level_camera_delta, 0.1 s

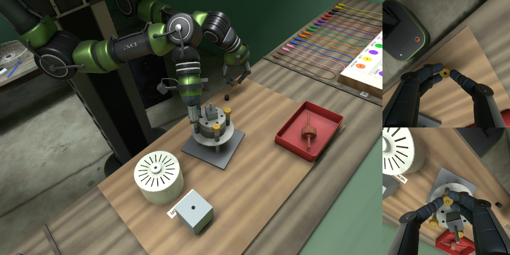R -46 499 468, 0 100 0, -2 0 100, 9, tips 0 -13 144, 12 12 146, -12 14 146. L 107 600 745, 0 100 0, 100 0 0, 12, tips 0 15 145, 12 -14 146, -12 -14 146. Base. Camera 658, -9 75 65, 99 11 0

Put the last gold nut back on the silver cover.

R500500500500500500501t500498500i500502500m500502500 L477470457500490500488t500494498i500507497m500505498 B500500500
